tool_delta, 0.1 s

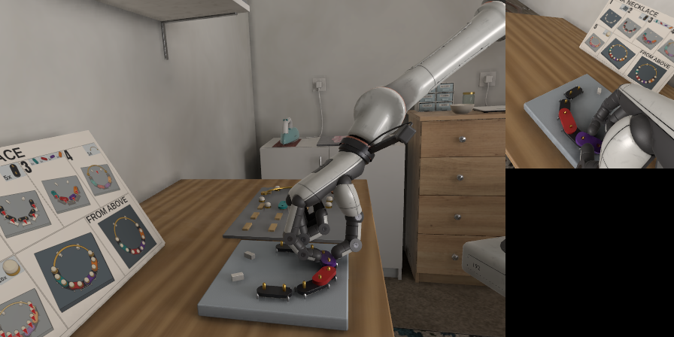R 108 303 592, 3 97 -23, -99 0 -10, 7, tips 24 46 155, 25 85 157, 9 64 89, -14 61 80, -31 60 72. Base. Camera 334, -1 22 98, 100 6 0

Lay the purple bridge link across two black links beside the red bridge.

R500500498500500500502t500498500i500501500m500500500r500500500l501500501 B500500500
